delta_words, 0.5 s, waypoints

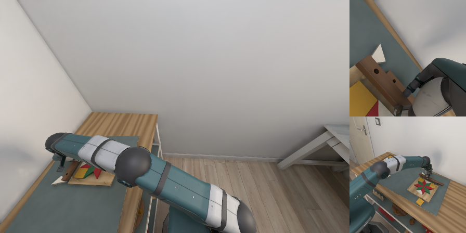R -528 601 273, 11 98 19, -99 10 4, 9, tips 15 30 125, 15 65 125, 7 43 69. Base. Camera 680, 0 71 71, 100 0 0

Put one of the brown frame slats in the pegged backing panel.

R left 1 near 1 tipaway 0 close 9t499505499i500496499m500500500 B500500499
